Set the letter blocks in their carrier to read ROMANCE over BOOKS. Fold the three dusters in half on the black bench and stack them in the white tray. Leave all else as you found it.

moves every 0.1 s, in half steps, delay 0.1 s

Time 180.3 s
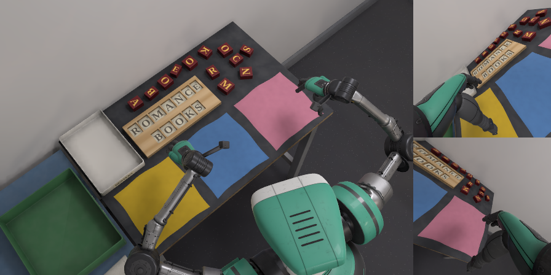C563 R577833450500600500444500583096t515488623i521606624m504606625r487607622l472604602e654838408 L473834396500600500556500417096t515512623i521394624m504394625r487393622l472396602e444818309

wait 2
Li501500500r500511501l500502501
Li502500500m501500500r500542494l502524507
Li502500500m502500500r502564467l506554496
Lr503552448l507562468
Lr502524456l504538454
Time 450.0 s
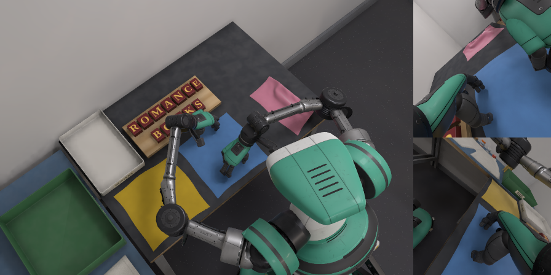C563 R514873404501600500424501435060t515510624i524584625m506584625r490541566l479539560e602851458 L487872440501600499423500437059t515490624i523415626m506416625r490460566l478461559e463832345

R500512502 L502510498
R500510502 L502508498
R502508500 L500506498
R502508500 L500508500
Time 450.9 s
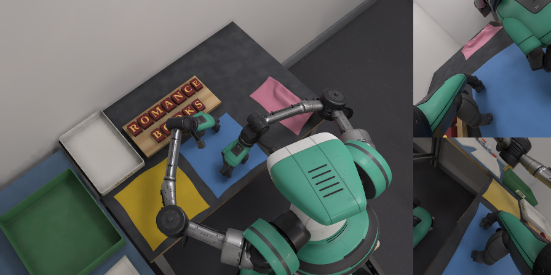C563 R515875404501600501424501435060t515510624i524584625m506584625r490541566l479539560e602852458 L487874439501600500423500437060t515491624i523416625m506416625r490460566l478461559e462834344

Rm500500501 Li501500500
Lt501500501
Rt501499500 Lm500498501
hold
Rt501503500i500494501m500495500 Lt500495500i500505500m500504500
R500506502t500504500 L498510500t500496500m500505500
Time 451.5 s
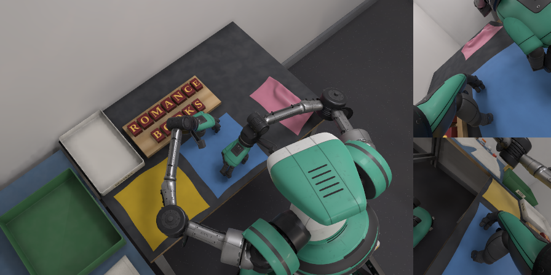C563 R515875404501600501424501435060t515510625i524584625m506584625r490541566l479539560e602852458 L487874439500600499423500437060t515491625i524416625m506416625r490460566l478461559e462834344

Ri500495500 L498508500
Ri500495500m500495500 Li500505500m500505500
Ri500495500m500495500 Li500505500m500505500
Rt500505500i500495500m500495500 Li500505500m500505500
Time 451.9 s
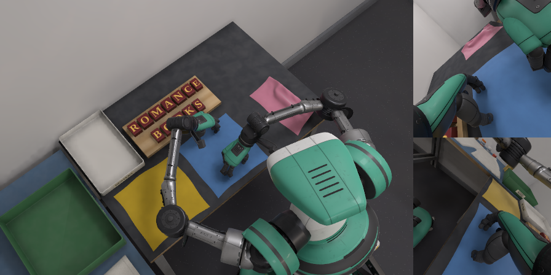C563 R515874404501600501424501435054t515510625i524577626m506581626r490541566l479539560e602852458 L487874439500600499423500437056t515491625i524421626m506420625r490460566l478461559e462834344

Ri500494500m500494500 Li500505500m500505500
Ri500494500 Li500506500m500505500
Ri500494500m500499500 Lt501500500m500505500
Rt500505500i500494500 Li499506500m500505500
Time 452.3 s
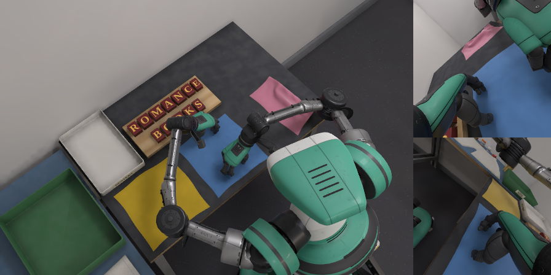C563 R515874404501600501424501435049t515511625i524570626m506580626r490541566l479539560e602852458 L487874439501600500423500437052t515491625i524423626m506425625r490460566l478461559e462834344

Ri500494500 Li499502500m500505500
R500508500t500506500i500494500 Lm500505500
Ri500493500 Lt500499500m500506500
R500506500i500492499 Lm500506500
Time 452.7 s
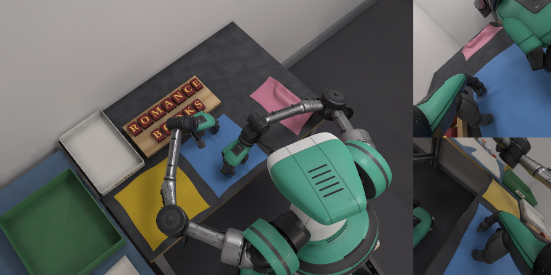C563 R515874404500600501424501435046t515512625i524565626m506580626r490541566l479539560e602852458 L487874439501600500422501437051t515492625i524424626m506429626r490460566l478461559e462834344

Rt500506500i500497499 Lt500498500i500503499m500502499
Rt500506500 Lt500490500i500506499m500505498r500500499l501500499
Lt501482498i499509498m499509497r500500497l501500497
R500508500t501507500 Lt501477497i499511498m499510497
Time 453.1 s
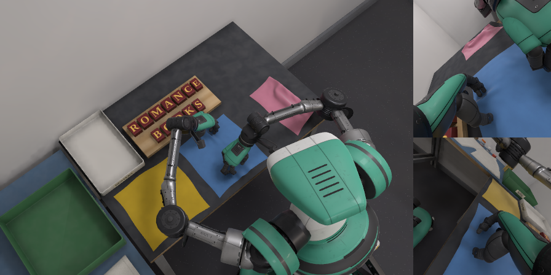C563 R515874404501600501424501435039t514516625i524561625m506580626r490541566l479539560e602852458 L487874439501600500423500437045t515490625i524429625m507432625r490460565l479461559e462834344

Lt501477496i499509498m499509497r500500497l501500497
R500506500t501508499i499497499m500497499 Lt501480497i500508499m500508499r500500497l501500497
Rt502516497i499493498m500492498r500500498l500500498 Lt501486497i500507499m500507499
Rt502523495i498490497m500489497r500500497 Lt501490498i500506499m500506499r500500497l500500498
